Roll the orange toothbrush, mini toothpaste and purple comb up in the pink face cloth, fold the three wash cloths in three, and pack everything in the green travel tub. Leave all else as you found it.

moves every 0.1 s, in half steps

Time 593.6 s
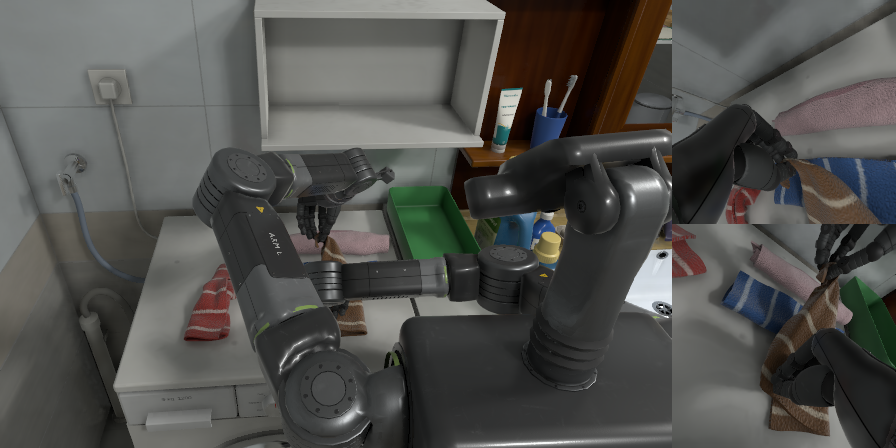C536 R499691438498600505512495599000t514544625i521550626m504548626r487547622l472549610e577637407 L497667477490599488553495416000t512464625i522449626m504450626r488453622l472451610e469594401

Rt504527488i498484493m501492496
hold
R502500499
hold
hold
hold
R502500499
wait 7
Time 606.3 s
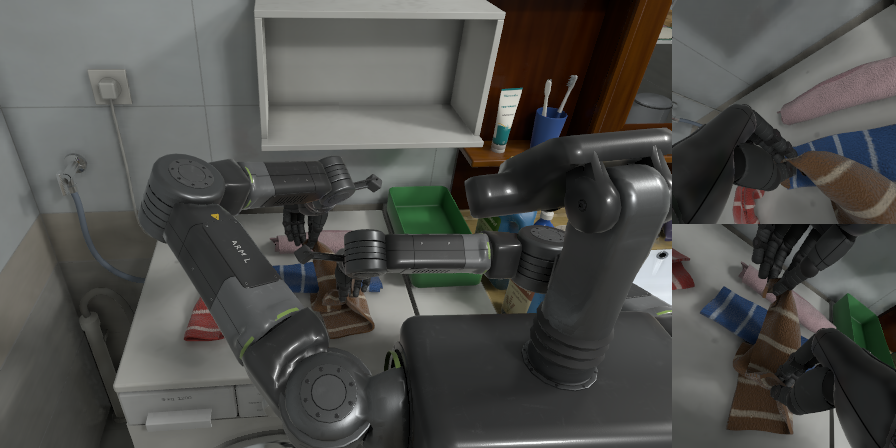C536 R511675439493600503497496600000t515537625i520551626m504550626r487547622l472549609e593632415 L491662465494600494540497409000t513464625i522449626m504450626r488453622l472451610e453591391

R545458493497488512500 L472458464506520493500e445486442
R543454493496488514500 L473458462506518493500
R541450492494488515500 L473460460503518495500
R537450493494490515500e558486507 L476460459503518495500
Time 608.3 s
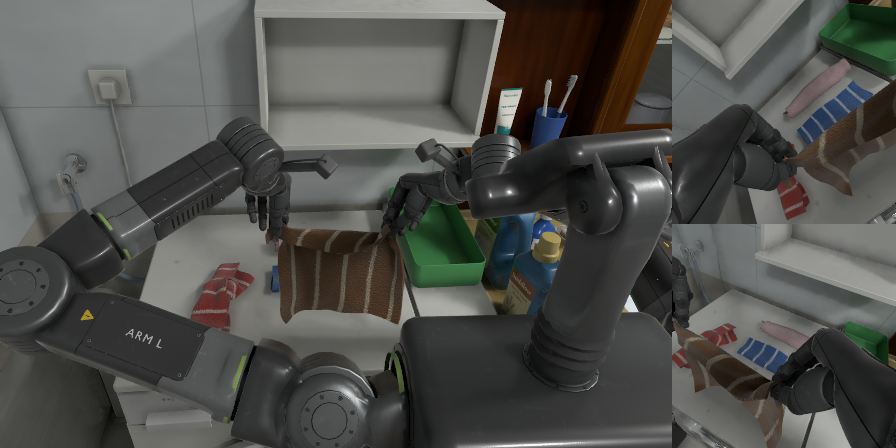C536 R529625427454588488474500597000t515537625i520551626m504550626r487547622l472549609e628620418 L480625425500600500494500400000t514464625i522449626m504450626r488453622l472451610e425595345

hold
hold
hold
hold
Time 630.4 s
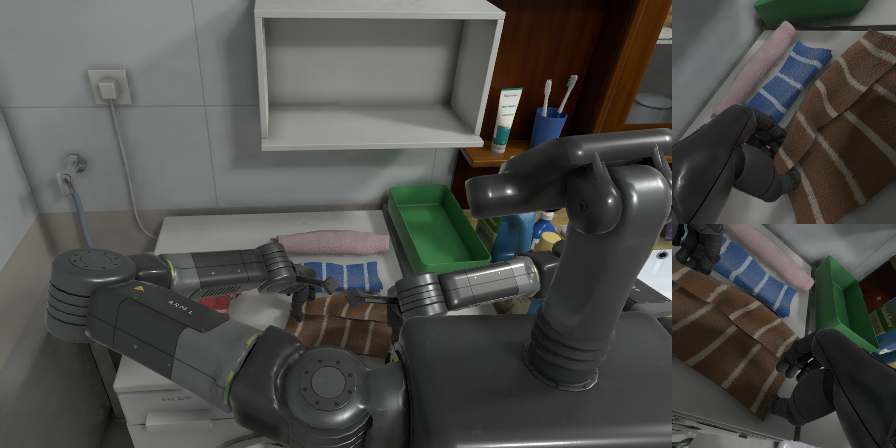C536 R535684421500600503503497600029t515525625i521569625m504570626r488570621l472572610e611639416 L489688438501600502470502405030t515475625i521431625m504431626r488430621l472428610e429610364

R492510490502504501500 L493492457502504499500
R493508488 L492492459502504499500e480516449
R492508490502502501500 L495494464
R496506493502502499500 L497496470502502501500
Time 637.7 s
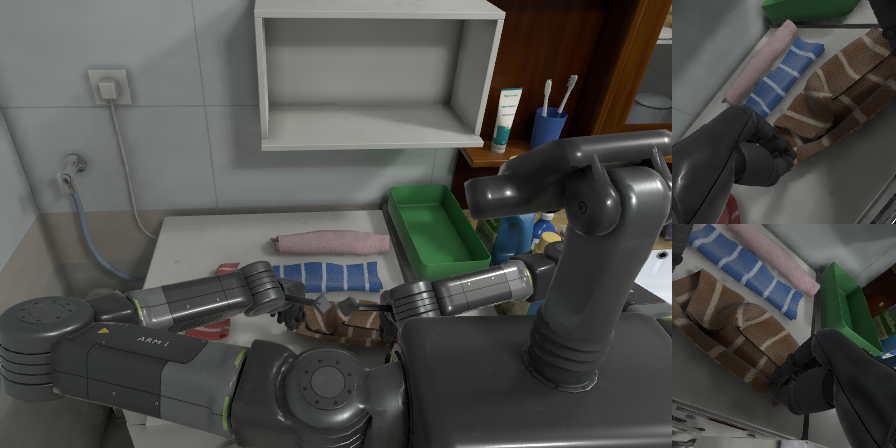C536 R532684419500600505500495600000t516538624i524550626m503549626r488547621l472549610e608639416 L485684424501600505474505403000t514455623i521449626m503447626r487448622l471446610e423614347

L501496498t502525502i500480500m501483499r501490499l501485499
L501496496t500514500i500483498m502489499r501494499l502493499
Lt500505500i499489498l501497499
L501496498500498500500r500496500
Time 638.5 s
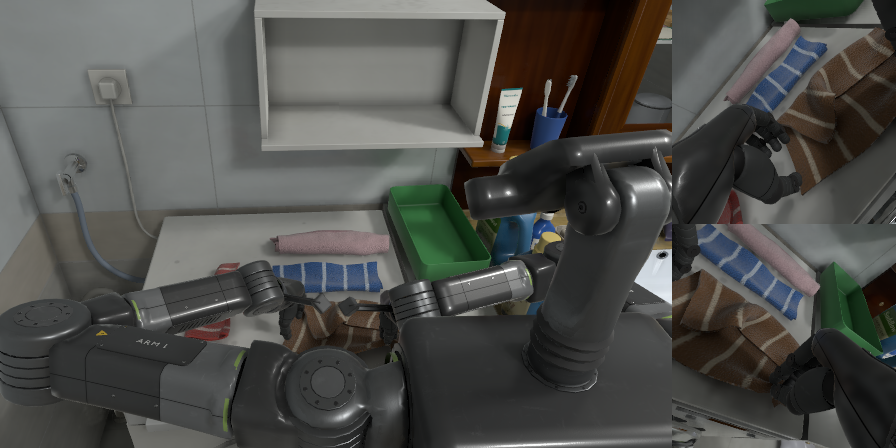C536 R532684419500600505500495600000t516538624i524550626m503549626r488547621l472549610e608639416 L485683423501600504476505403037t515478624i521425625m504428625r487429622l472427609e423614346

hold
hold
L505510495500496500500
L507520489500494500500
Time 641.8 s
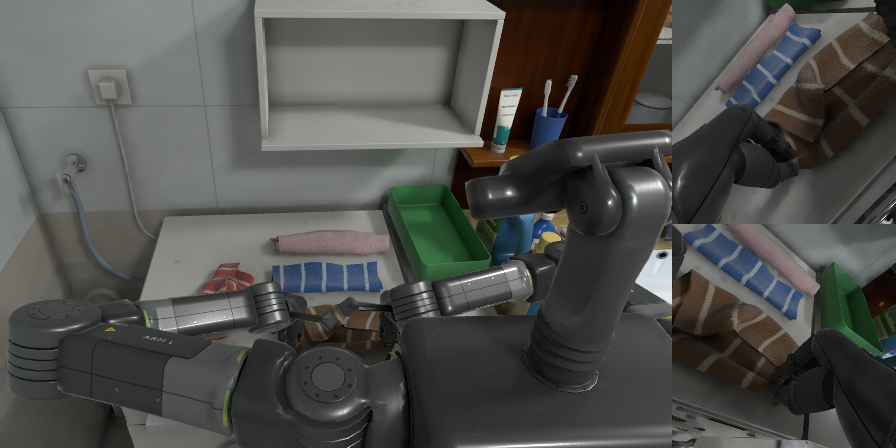C536 R532684419500600505500495600000t516538624i524550626m503549626r488547621l472549610e608639416 L486691421501600504481504402001t515465626i521448626m504448627r487453621l472451609e423617349

Lt503467487i499514494m501511495
hold
Lt503467487
hold
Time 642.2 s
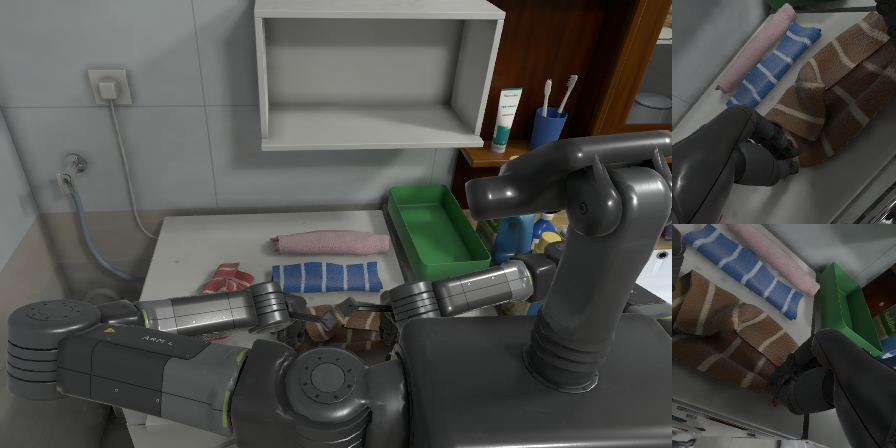C536 R532684419500600505500495600000t516538624i524550626m503549626r488547621l472549610e608639416 L486691421501600504481504402000t516462626i524447626m504448627r487453621l472451609e423617349

hold
Lm500512494
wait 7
L500488500
L500472500e498488491
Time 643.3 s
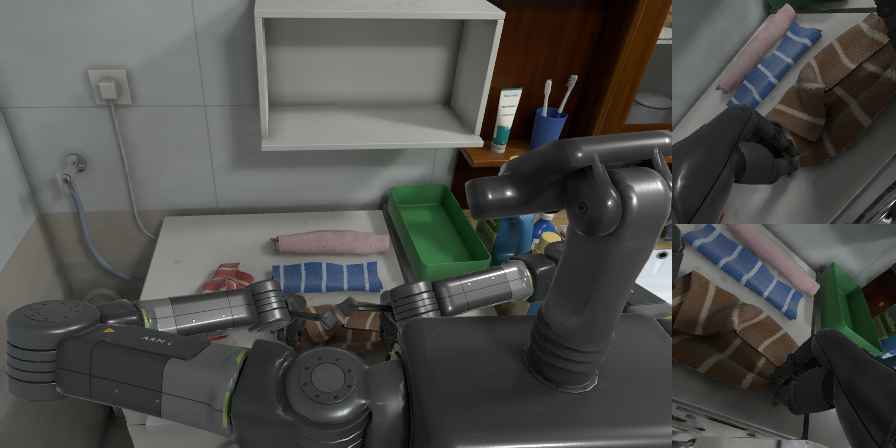C536 R532684419500600505500495600000t516538624i524550626m503549626r488547621l472549610e608639416 L486690421501600503481504402000t517460626i525448626m504450627r487453621l472451609e423616348

L502462501
L504460499
L502474499
hold
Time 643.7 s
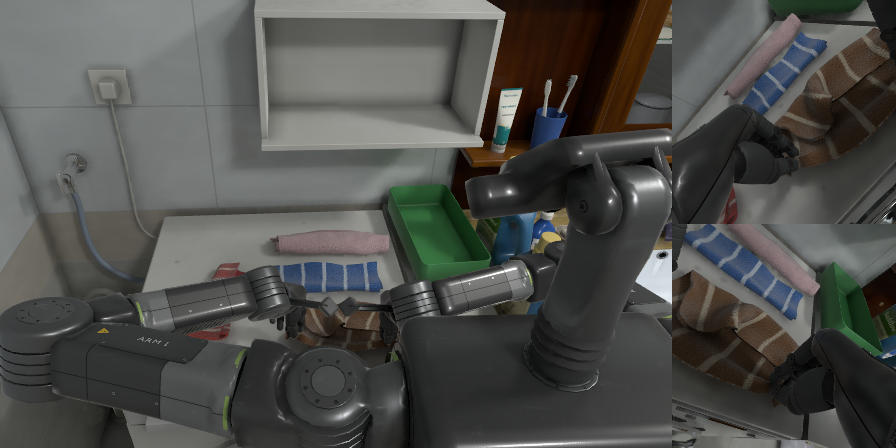C536 R532684419500600505500495600000t516538624i524550626m503549626r488547621l472549610e608639416 L486684421501600503481504402000t517460626i525448626m504450626r487453621l472451609e423614346

hold
hold
R501492502500498500500 L502492499500498500500
R501486504500496500500 L502484501
R501474511498492499500 L501472504500496500500
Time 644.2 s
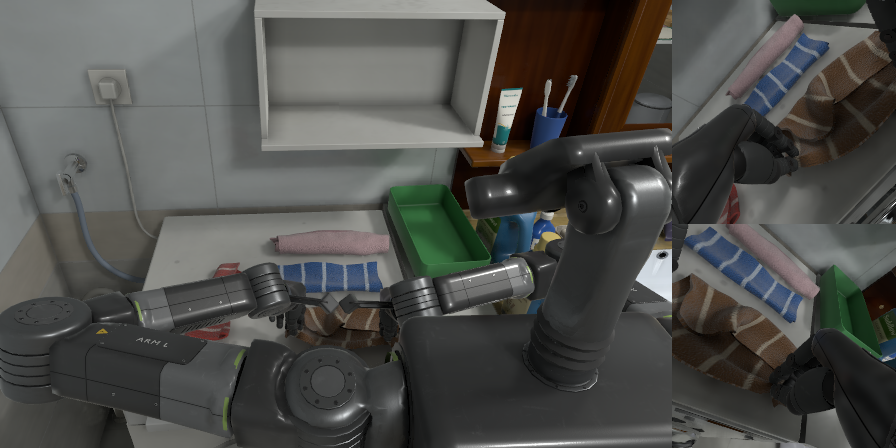C536 R532682419500600505498495600000t516538624i524550626m503549626r488547621l472549610e608638416 L486682421501600503482503402000t517460626i525448626m504450626r487453621l472451609e423614346

R500464515496488501500 L498462506498492501500
R499454520496484501500e514464510 L498452508496490501500
R497452520496482499500 L498448508496490501500
R497448518496482499500 L498446506496490501500
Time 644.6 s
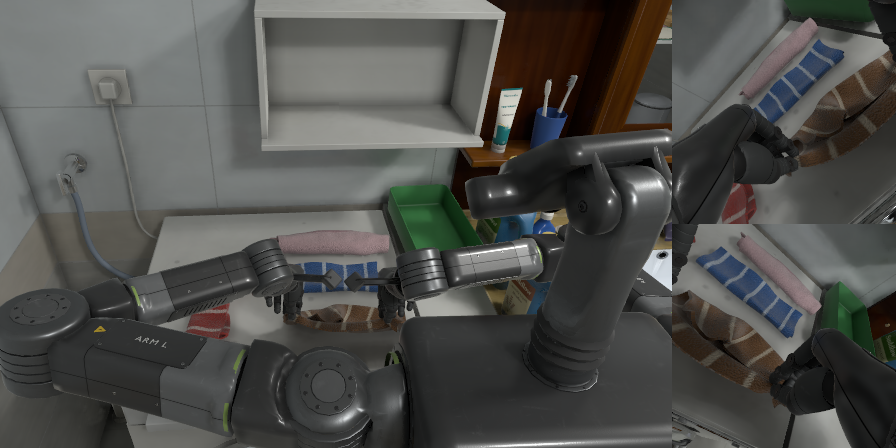C536 R531673424500600502486499599000t516538624i524550626m503549626r488547621l472549610e611632418 L485672423500600501489501401000t517460626i525447626m504450626r487453621l472451609e423612347

R498448514496484501500 L499446502496492501500
R500446508496490501500 L500446500496496501500
R501446502494496500500e502452507 L501446498494498500500
R502444499494500500500e500436506 L502446494494500500500e502478501
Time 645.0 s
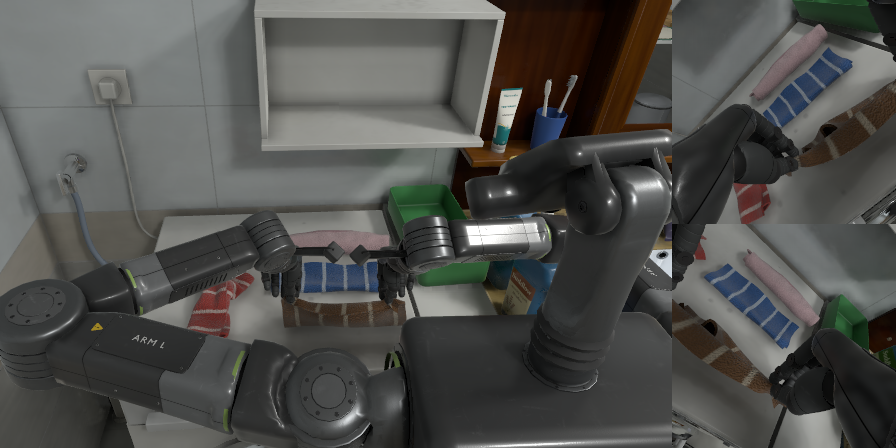C536 R531662425500600497480502598000t516538624i524550626m503549626r488547621l472549610e613625419 L485661423500600497492497400000t517460626i525447626m504450626r487453621l472451609e423609347

R503444495494500500500e499432504 L502444492494500500500
R503444490492500500500e498436501 L502444492494500500500
R503446490492500500500t502526489e501432498 L503446490492500500500
R503444490494500500500e497436495 L503446490492500498500
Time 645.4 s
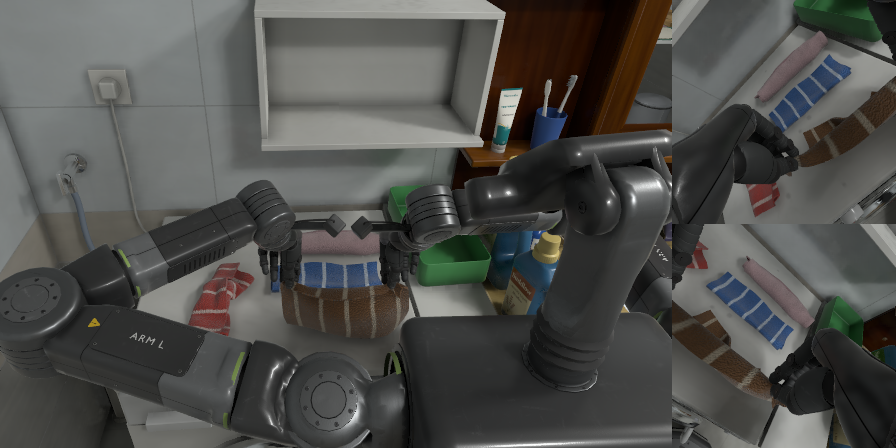C536 R531651423500600492480507598000t516538624i524550626m503549626r488547621l472549610e613611420 L485650421501600492492492401000t517460626i525447626m504451626r487453621l472451609e424605347

R503444488494500498500e495448495 L503446488494500498500
R504446485494500498500e498448493 L504448486494500500500
R502444484494500500500e501442490 L504446486496500501500e501490502
R504450486e501454490 L504452486496500501500e502484501
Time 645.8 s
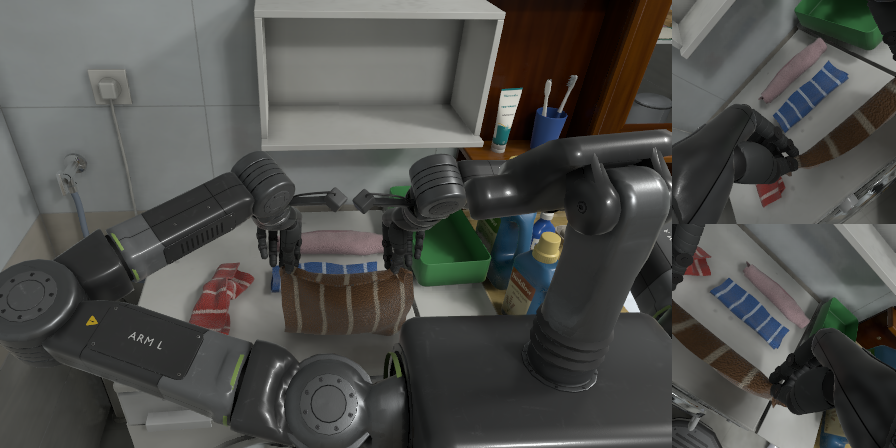C536 R531640421500599488480512597000t516538624i524550626m503549626r488547621l472549610e614599418 L485639418501599488492488401000t517460626i525447626m504451626r487453621l472451609e424602348

R503458488496500499500e498470493 L502458486496500501500
R503468490496500499500e500474494 L503468490496500501500
R502478492e500476494 L503480495
L502490499
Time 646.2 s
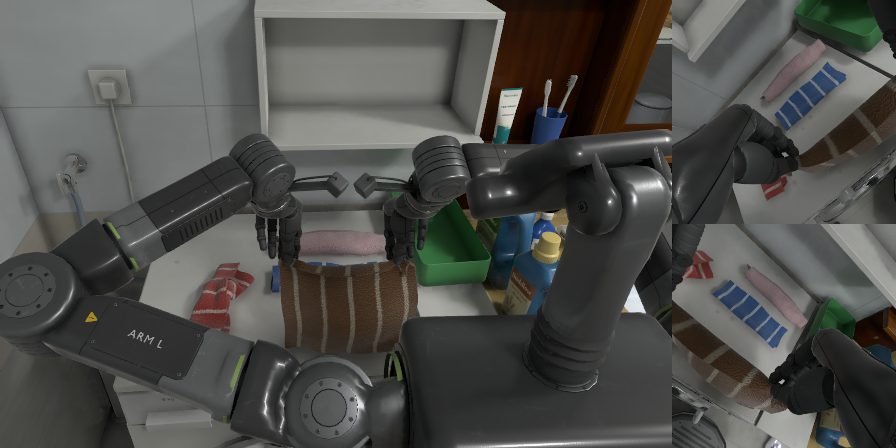C536 R531634419501599486480514597000t516538624i524550626m503549626r488547621l472549610e614593416 L485634416501599486492486401000t517460626i525447626m504451626r487453621l472451609e425600348

hold
hold
hold
hold
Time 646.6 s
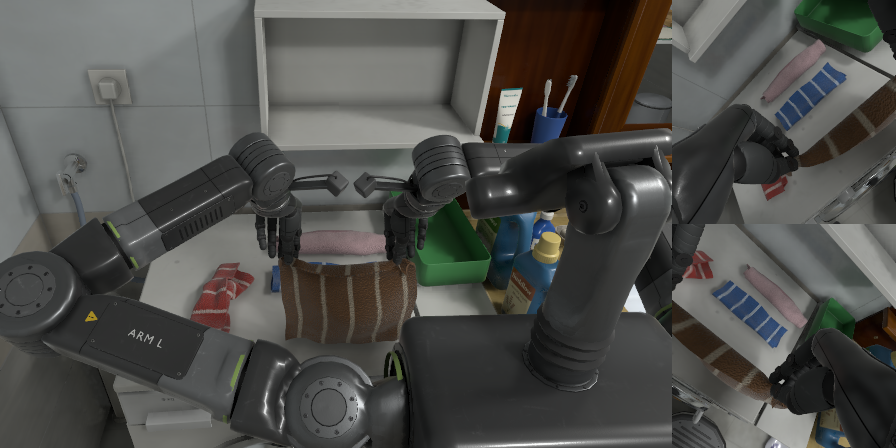C536 R531634419501599486480514597000t516538624i524550626m503549626r488547621l472549610e614592416 L485634417501599486492486401000t517460626i525447626m504451626r487453621l472451609e425599348

hold
hold
hold
hold
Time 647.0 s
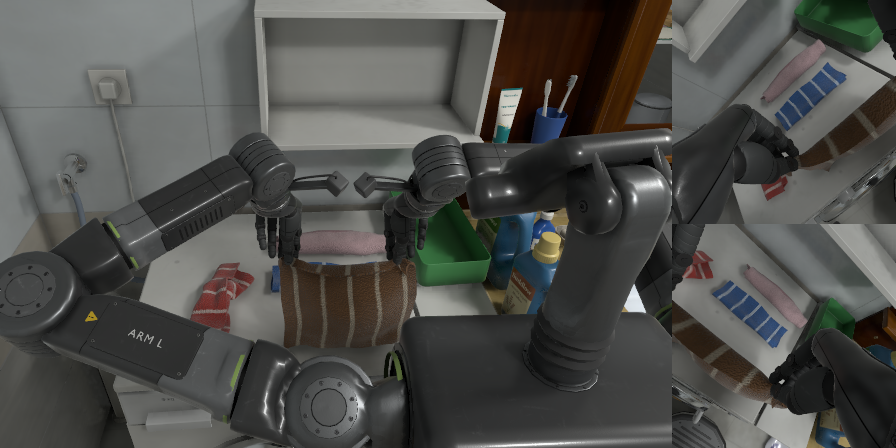C536 R531634419501599486480514597000t516538624i524550626m503549626r488547621l472549610e614592416 L485634417501599486492486401000t517460626i525447626m504451626r487453621l472451609e425599348

hold
hold
hold
hold
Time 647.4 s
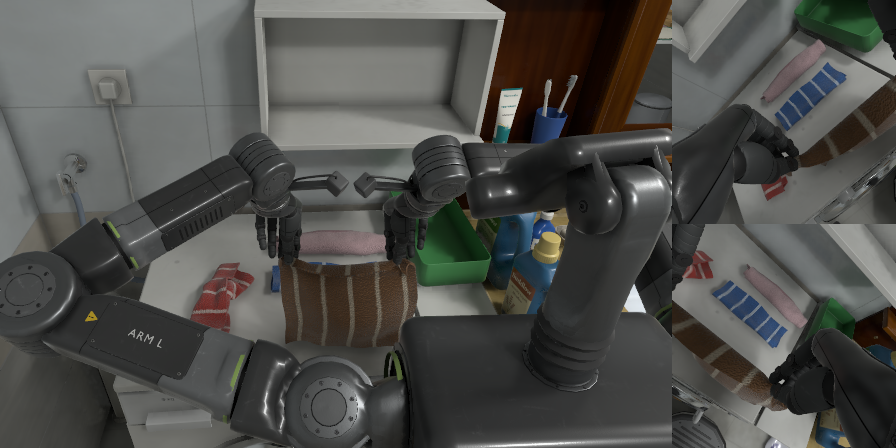C536 R531634419501599486480514597000t516538624i524550626m503549626r488547621l472549610e614592416 L485634417501599486492486401000t517460626i525447626m504451626r487453621l472451609e425599348

hold
hold
hold
hold
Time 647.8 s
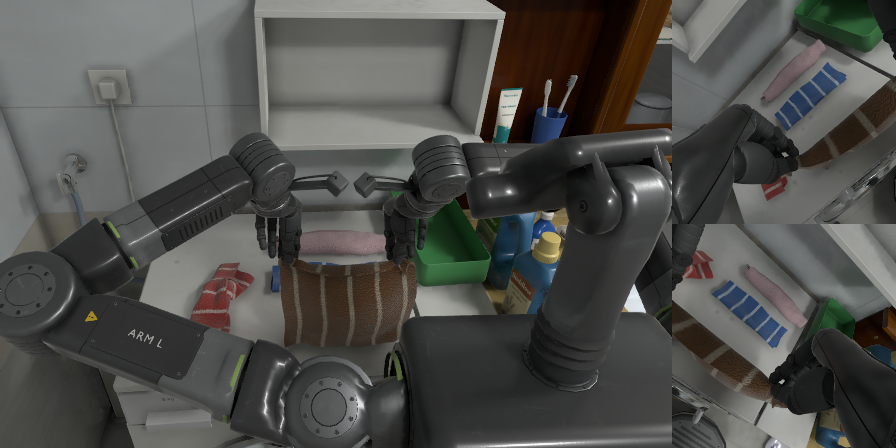C536 R531634419501599486480514597000t516538624i524550626m503549626r488547621l472549610e614592416 L485634417501599486492486401000t517460626i525447626m504451626r487453621l472451609e425599348

hold
hold
hold
hold
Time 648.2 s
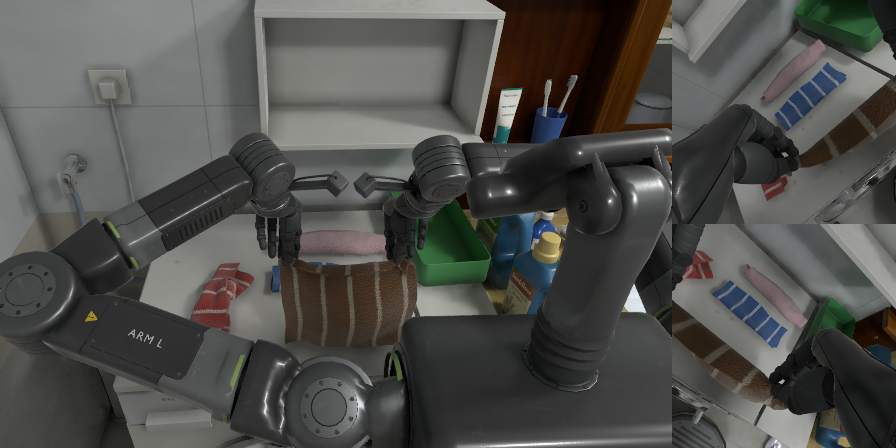C536 R531634419501599486480514597000t516538624i524550626m503549626r488547621l472549610e614592416 L485634417501599486492486401000t517460626i525447626m504451626r487453621l472451609e425599348

hold
hold
hold
hold
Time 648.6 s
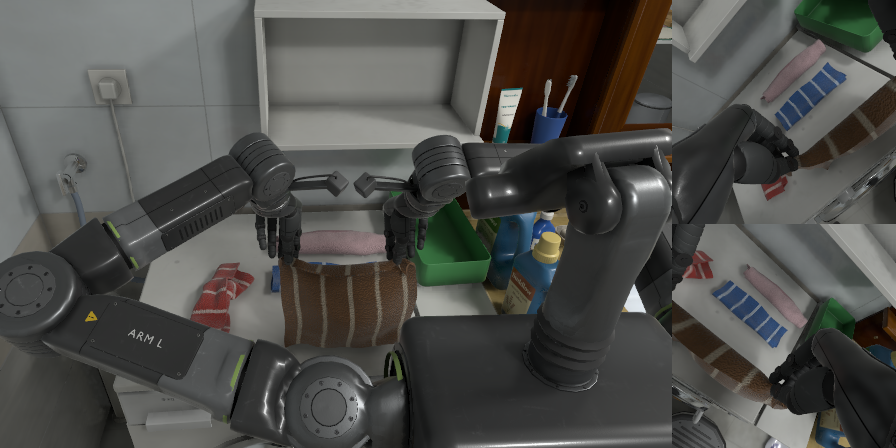C536 R531634419501599486480514597000t516538624i524550626m503549626r488547621l472549610e614592416 L485634417501599486492486401000t517460626i525447626m504451626r487453621l472451609e425599348

R503498497 L501498496
R504500493498500501500 L502500492498500499500
R504504486496500501500 L504504486496500499500
R503510482494500498500 L505510483494500500500m501509495
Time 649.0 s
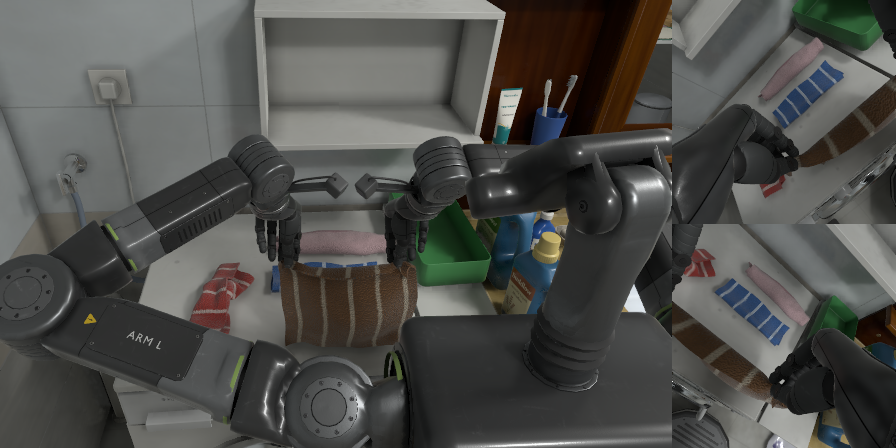C536 R531635417501599484481516597000t516538624i524550626m503549626r488547621l472549610e614593416 L485635415501599484492484402000t517460626i525447626m504451626r487453621l472451609e425600348

R503516480494498498500 L503516480494500500500
R503522482494498500500 L503522480494500500500
R503528490496500501500 L503528490
R502532501 L501532502498500499500
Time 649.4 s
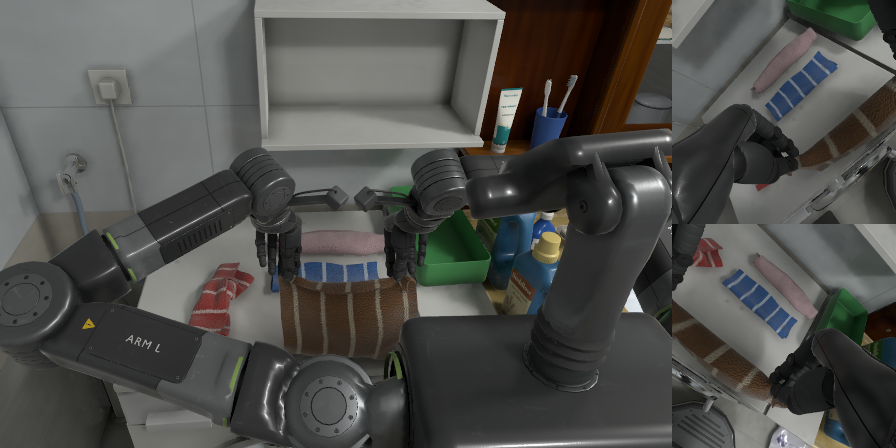C536 R531640414501598481480519596000t516538624i524550626m503549626r488547621l472549610e613596417 L485640412501598481492481402000t517460626i525447626m503451626r487453621l472451609e424602347

R502530515502500501500 L502530515500500500500
R501526527504500501500 L502526525504500501500
R501522535506500500500 L502522533506500500500
R501520537508500500500 L499520537508500500500
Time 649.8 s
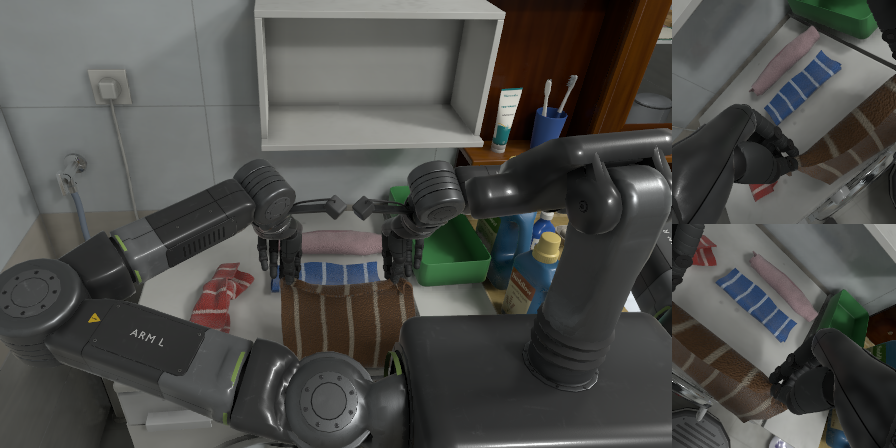C536 R531646421501599484480516597000t516538624i524550626m503549626r488547621l472549610e614599418 L485646418501599483492483402000t517460626i525447626m503451626r487453621l472451609e424603349

R499520535508500500500 L499520537508500500500
R499522535508500502500 L501520535508500500500
R501522535508500502500 L501520535508500500500
R501522535506500500500 L501522535508500502500
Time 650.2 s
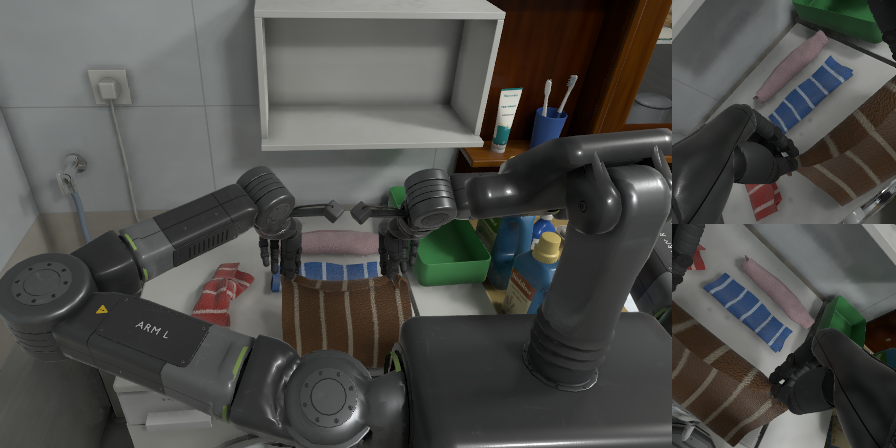C536 R531651429500599489480511597000t516538624i524550626m503549626r488547621l472549610e615603419 L484651426501599488492489401000t517460626i525447626m503451626r487453621l472451609e425604352

R502522533506500500500 L500524533506500502500e506496516
R500524533506500502500e498510501 L500524533506500500500
R500524533506500502500e498510501 L500522533506498500500
R500524533506500502500e498512501 L502524532506500502500
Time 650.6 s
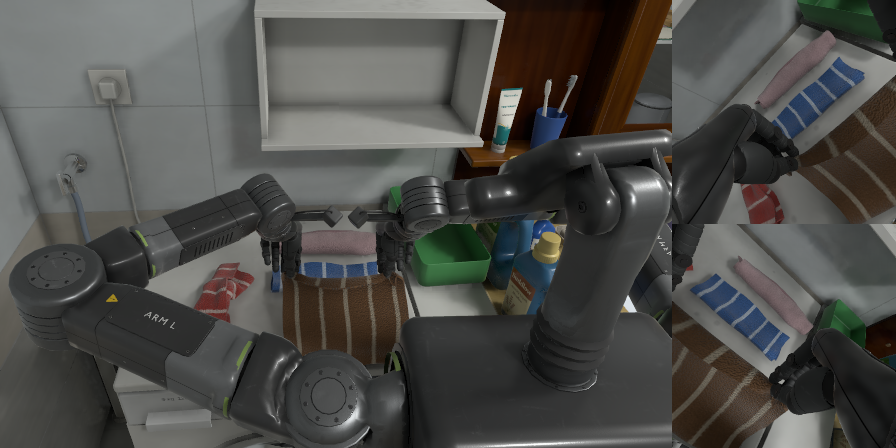C536 R530657436500600493480507598000t516538624i524550626m503549626r488547621l472549610e615605419 L484657434501600492492492401000t517459626i525447626m503451626r487453621l472451609e426603356

R500526533504500501500e498514501 L502526533506500502500
R502526533504500501500 L500526533506500500500
R500526531506500502500 L500526531
R500528531506500500500 L501526529504500501500
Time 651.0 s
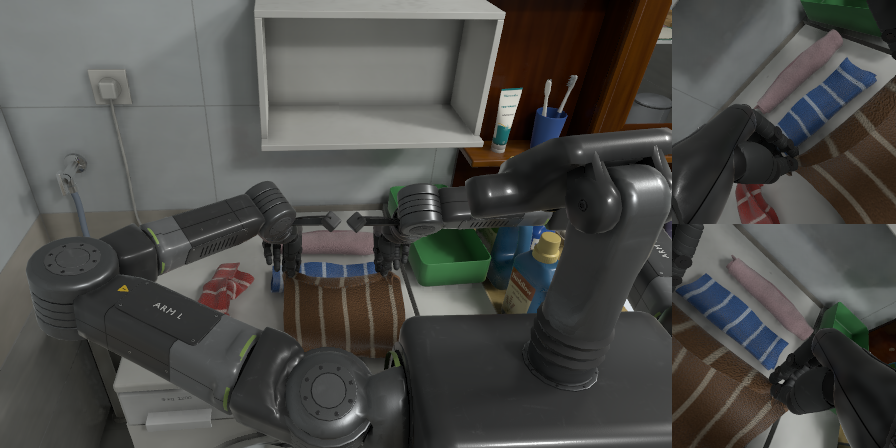C536 R530663444500600496480504598000t516538624i524550626m503549626r488547621l472549610e615608419 L484663441501600495492495400000t517459626i525447626m503451626r487453621l472451609e428604360

R501528529504500499500 L500528531506500502500
R501528529504500501500 L500528531506500500500
R500528531506500502500 L501526529506500500500
R501528529 L501528529
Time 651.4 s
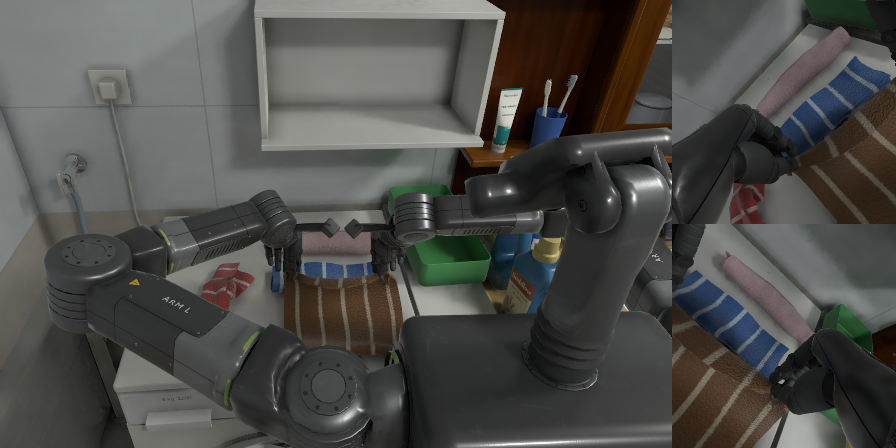C536 R529669451500600499480501598000t516538624i524550626m503549626r488547621l472549610e614613420 L483669448501600499491499400000t517459626i525447626m503451626r487453621l472451609e430606365

R501526527504500501500 L499528527
R502526525 L500526525502500501500
R501522521 L501520519
R502516515 L502514515
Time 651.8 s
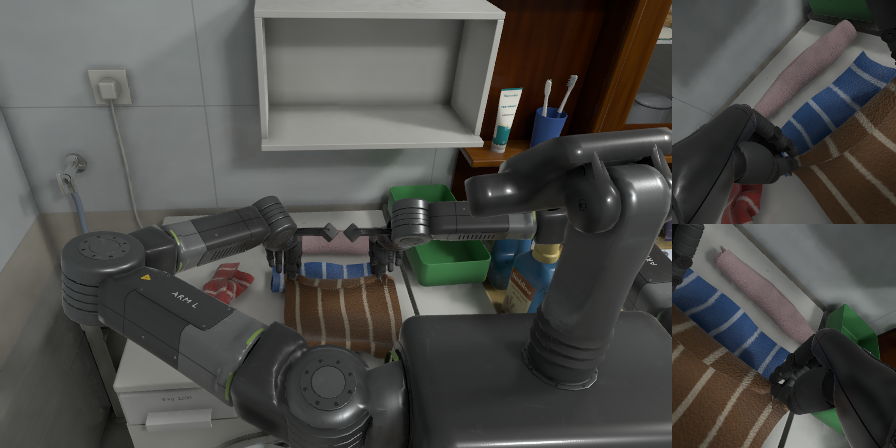C536 R529675456500600500480500598000t516538624i524550626m503549626r488547621l472549610e613616420 L483675454500600499491499400000t517459626i525447626m503451626r487453621l472451609e432608369

R502510509 L502510509
R501506504 L501506504
hold
R502498499
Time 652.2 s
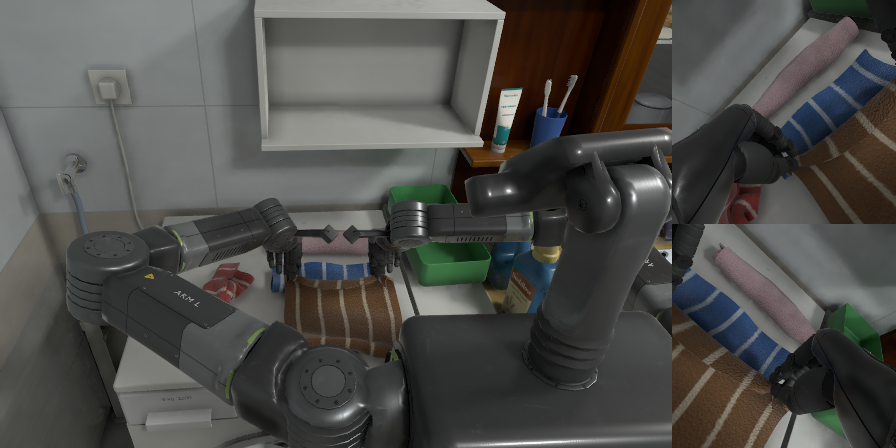C536 R529676457500600500480500598000t516538624i524550626m503549626r488547621l472549610e612618420 L483676455500600500492500400000t517459626i525447626m503451626r487453621l472451609e432609371

hold
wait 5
R503496505 L502496507
R503496511 L500496515
R502496515 L501496521
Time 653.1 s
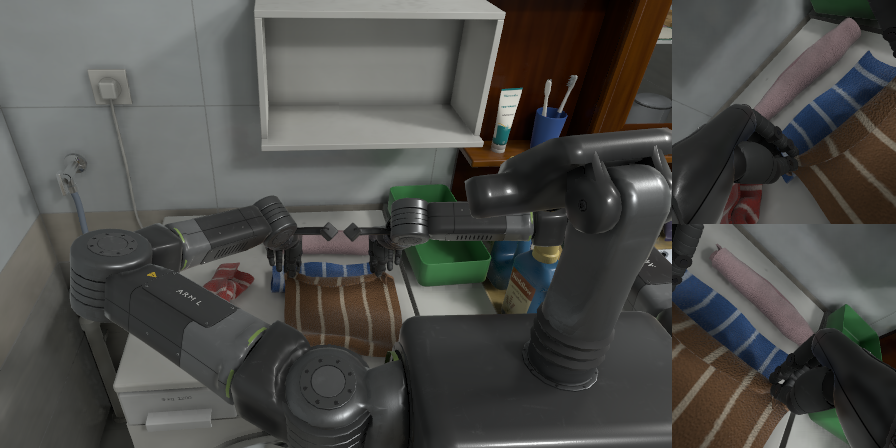C536 R529676459500600500480500598000t516538624i524550626m503549626r488547621l472549610e612618420 L483676457500600500492500400000t517459626i525447626m503451626r487453621l472451609e433609372

R500496516e492494500 L500496523
R499496518 L500496525
R501496519 L502496525e512494518
R502498515 L501496521e511494515
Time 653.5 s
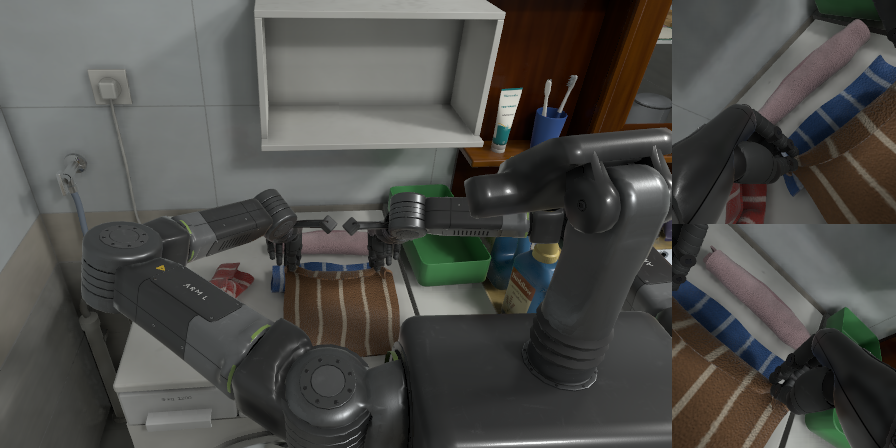C536 R529676463500600500480500598000t516538624i524550626m503549626r488547621l472549610e611617420 L482676463500600500492500400000t517459626i525447626m503451626r487453621l472451609e435608375

R501496513 L502494517e509498513
R502496507 L500496508e506496508
Le501500502
hold
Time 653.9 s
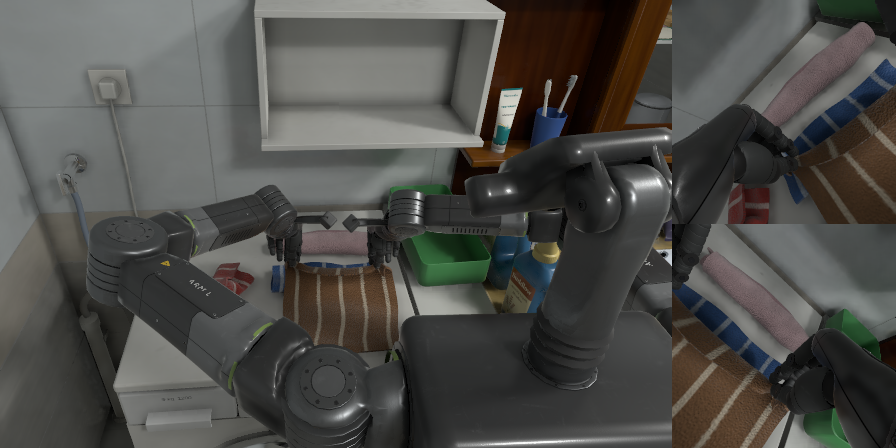C536 R529676465500600500480500598000t516538624i524550626m503549626r488547621l472549610e611617420 L482676464500600500492500400000t517459626i525447626m503451626r487453621l472451609e437607377

hold
hold
hold
L503498497
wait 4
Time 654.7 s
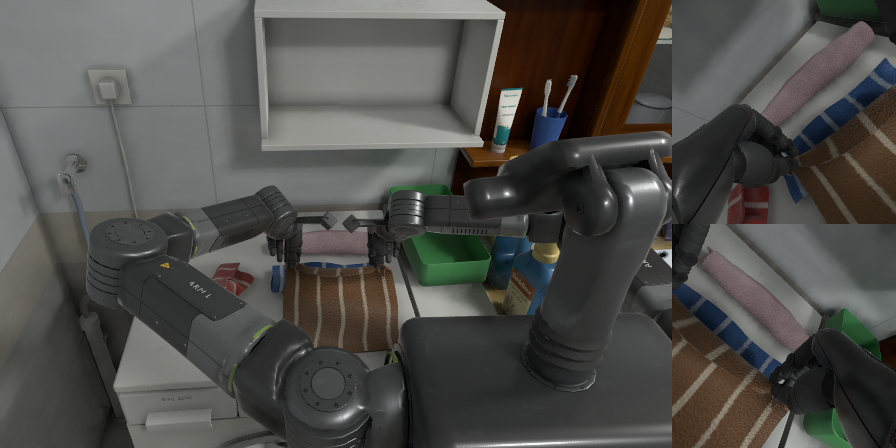C536 R529676465500600500480500598000t516538624i524550626m503549626r488547621l472549610e611618420 L482676464500600500492500400000t517459626i525447626m503451626r487453621l472451609e436608377

R504498493502500501500 L504496491502500501500
R506498485504500499500 L506496483506500502500
R511496474508502500500 L509496473508500500500
R513496464512502501500 L511498464510500501500
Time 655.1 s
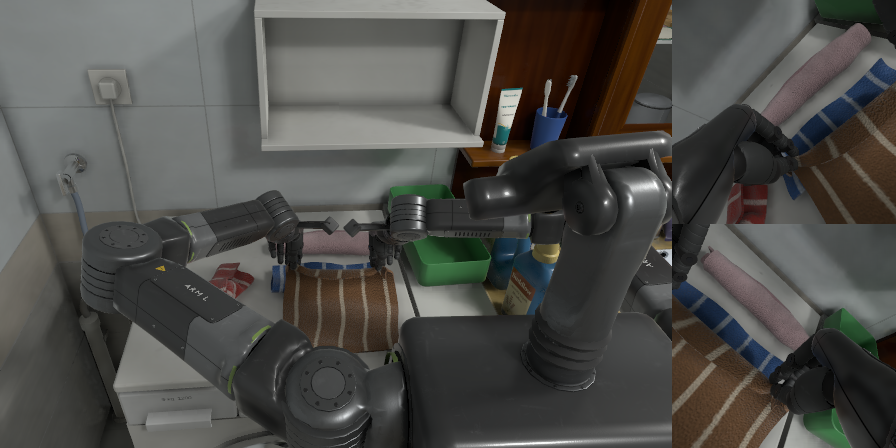C536 R530676462500600503480497598000t516538624i524550626m503549626r488547621l472549610e612617420 L483676462500600503492503400000t517459626i525447626m503451626r487453621l472451609e435608374

R512500460512502501500e513494499 L512500460512500501500
R512506462510500501500e511496499 L511504459512502501500
R508510463508500500500 L508510461510502501500
R506518462506500500500 L506516460506500500500
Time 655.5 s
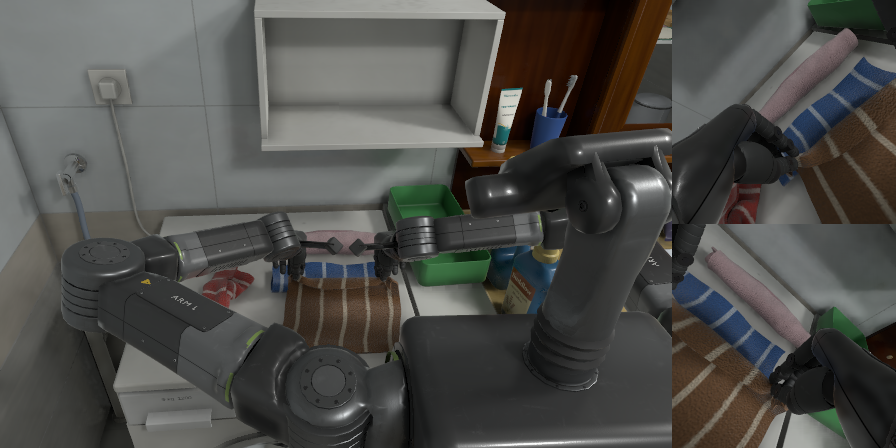C536 R532677455499599511481489598000t516539624i524550626m503549626r488547621l472549610e615617420 L485677454499599511491511401000t517459626i525447626m503451626r487453621l472451609e431610368

R504518462506500500500 L505516464506500500500
R505520464506500502500 L503520464506500500500
R504522468502500501500 L505522466502500501500
R503526472496500499500 L504526470496500501500
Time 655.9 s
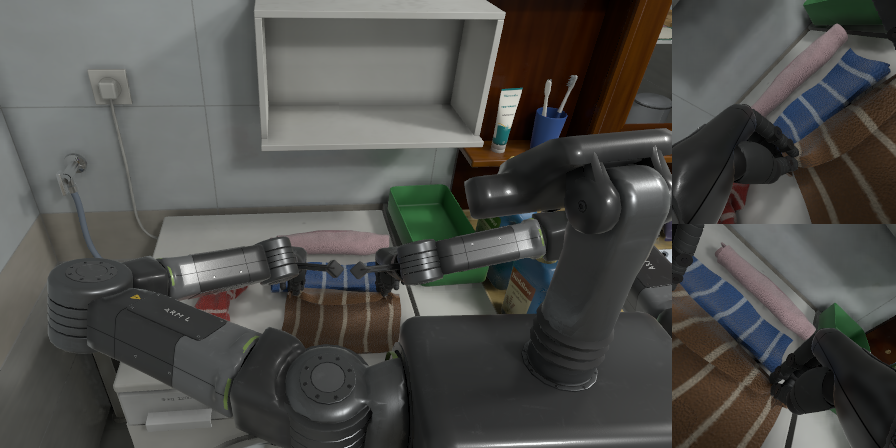C536 R532682448499599515481485597000t516539624i524550626m503549626r488547621l472549610e616620420 L486681446500599515491515401000t517459626i525447626m503451626r487453621l472451609e428614363

R502528476494500498500 L502528478494500500500
R503528482492500500500e496510499 L503528482492500500500
R503522488492500500500 L503522488492500500500
R503514495494500500500 L504516493494500500500
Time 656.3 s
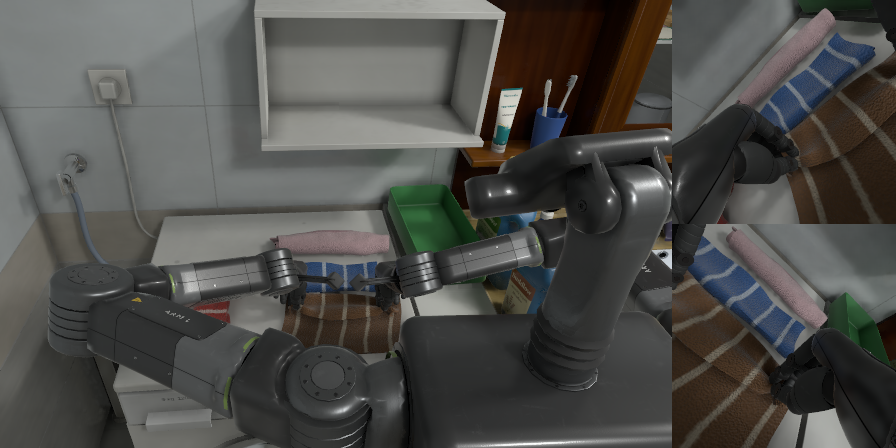C536 R532688444499600510481490598000t516539624i524550626m503549626r488547621l472549610e615623419 L486687443500600509491509401000t517459626i525447626m503451626r487453621l472451609e428615364

hold
R502502499t502522490 L501500498
L500496500500500500500
hold
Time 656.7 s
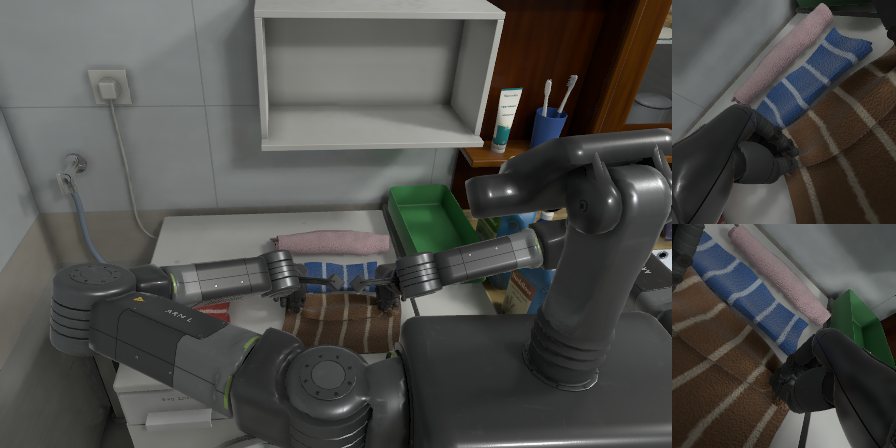C536 R532689444499600508481492598000t515542624i523547625m503549626r488547621l472549610e615624419 L486689442500600508491508401000t517459626i525447626m503451626r487453621l472451609e429616364

hold
R502498499
hold
Rt502519492i496490496m501494497r499502501l500501500 Lt500476489i495512494m501506496r500498500l500498500
R503498497t501504497i498501499m501505499r499511501l499507501 L503498497t499492496i496501498m501496499r499489501l498491501
R501498496498500499500t500488500i500515501m500516500r500517501l499518500 L502498494498500499500t498510499i497488500m501484500r500484501l499481501
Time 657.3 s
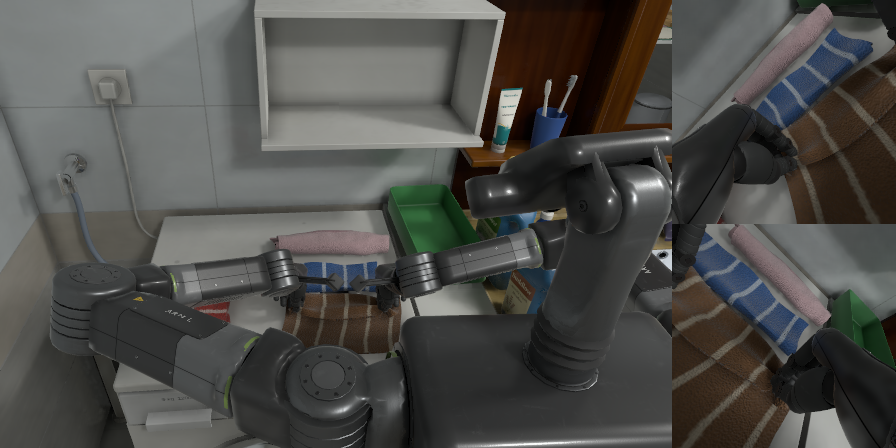C536 R532689444499600508481492598000t515542623i521549625m503550626r487550622l472551610e615624419 L486689442500600508491508401000t516458625i522445626m503450626r487451622l472449609e429616364

R503498495t500482501i501519501r500517500l500520500 Lt499518499i499485499m501478501r500483500l500479500
R503498495498500501500t500480502i500521500m501518500r501511499l501515499 L502496494498500499500t499521500i499485499m501482500r501490499l502486499
R502498494498500501500t500489501i499518498r500509499 L503496495498500499500t500513500i500491499m500491499r500491499l501493499
R501496496t500497500i498513497m501505499l501503499 L503496495498500501500t500504500i500498500m500499499r500494500
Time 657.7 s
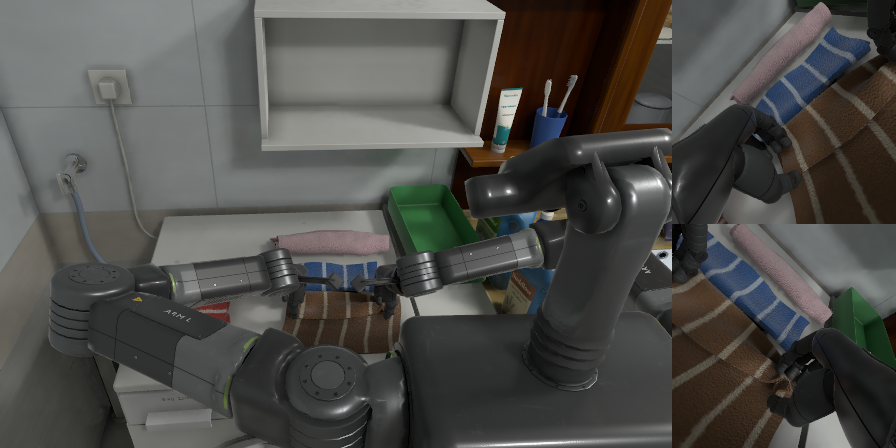C536 R533689443499600506481494598032t515523625i521570625m504570625r488567621l472570610e615624419 L486689442500600506491506401033t515477624i521429625m505429626r487434621l472429609e428615364

R501496496498500499500i499504499 L502496494498500501500l500499500
Ri500498501m500498500
Ri501495502l500501500
R503498497t500503500i501502501m500500501r500498500l500499500
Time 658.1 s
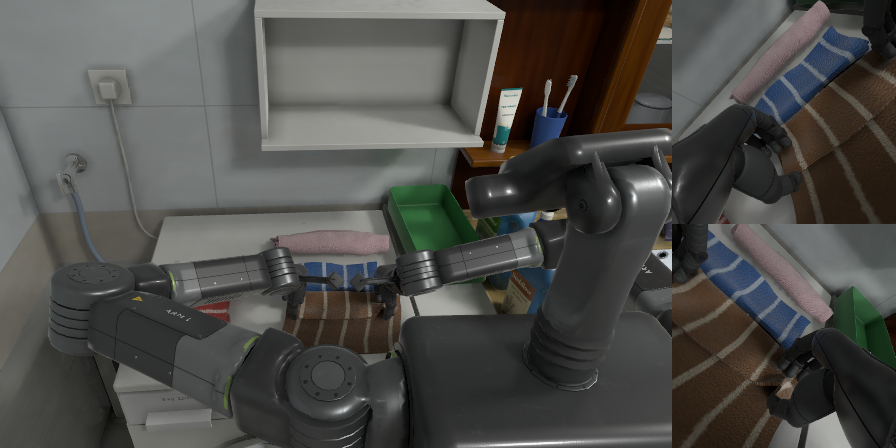C536 R532688442500600505481495598032t515524624i521572625m504570625r487571621l473572609e615624419 L486688441500600505491505401032t515477624i521430625m504430625r487430622l472428609e428615364

Rt501512498i500499500m500498500l500498500
Rt501519496i500495499m500496499r500497500
Rt501514497i500494499l500498500
Rt500505499m500497499r500497500l500497500
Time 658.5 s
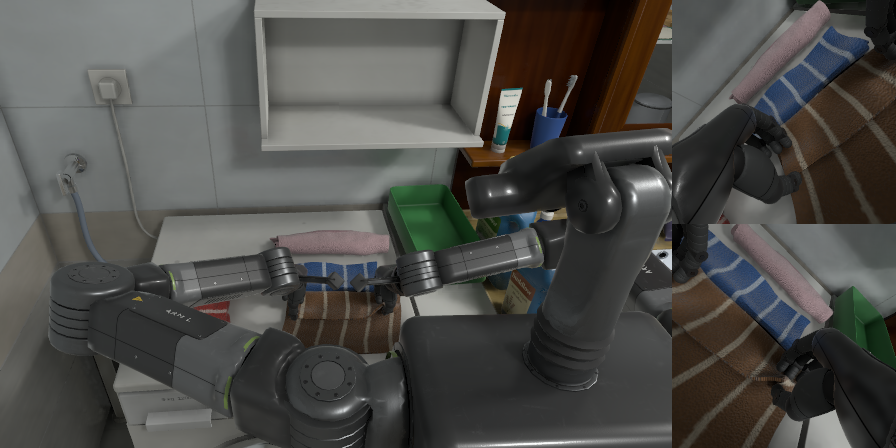C536 R533689442500600505481495598013t516539621i521569625m504567625r487568621l472570609e615624419 L486688441500600505491505401032t515477624i521430625m504430625r487430622l472428609e428615364

Rt500498501m500498500r500497500l500497500
Rt499495502i500501501r500497500l500497500
R501496498t499494502i500502501 L502496499
R501490496r500498500l500498500 L503490497
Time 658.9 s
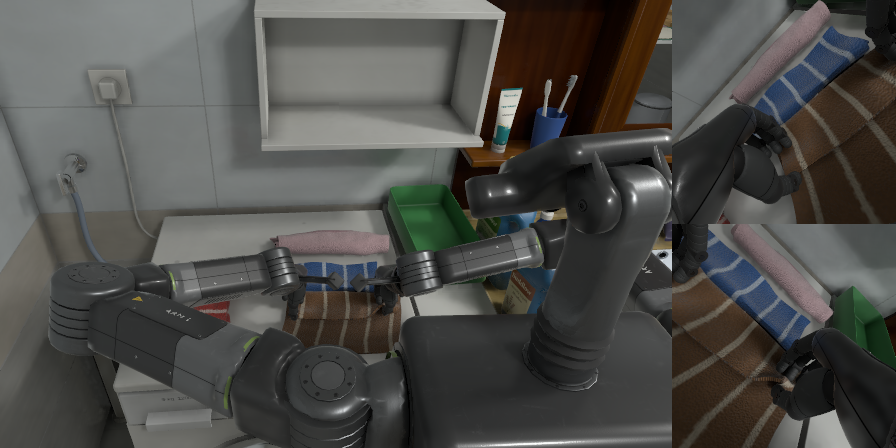C536 R532688442500600505481495598016t515536623i521569625m504565625r487565621l472567609e615624419 L486688441500600505491505401032t515477624i521430625m504430625r487430622l472428609e428615364

R502482492l500498500 L502484494500502500500
R504476486499502502500t500498501 L501476488501504498500
R503474480499504502500 L503474482501504498500
R501480471 L503478474500504500500e490488477
